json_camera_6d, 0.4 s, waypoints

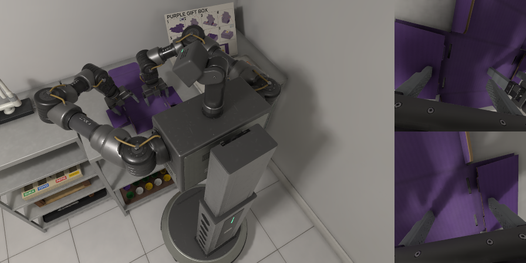R -213 -173 1423, 7 53 85, 87 -44 20, 103. L -354 -127 1349, 30 40 87, 82 -57 -2, 104. Base. Camera 1091, 3 -57 -82
{"right": {"position": [-0.213, -0.173, 1.423], "rotation": [-0.481, -0.726, 0.492, 0.874, -0.441, 0.203], "gripper": 0.103}, "left": {"position": [-0.354, -0.127, 1.349], "rotation": [-0.483, -0.723, 0.495, 0.824, -0.566, -0.023], "gripper": 0.104}, "base": [0.000, 0.000, 0.000]}

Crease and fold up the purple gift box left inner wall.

{"right": {"position": [-0.214, -0.170, 1.428], "rotation": [-0.481, -0.725, 0.492, 0.873, -0.449, 0.192], "gripper": 0.104}, "left": {"position": [-0.354, -0.126, 1.353], "rotation": [-0.482, -0.722, 0.496, 0.822, -0.568, -0.027], "gripper": 0.104}, "base": [0.000, 0.000, 0.000]}
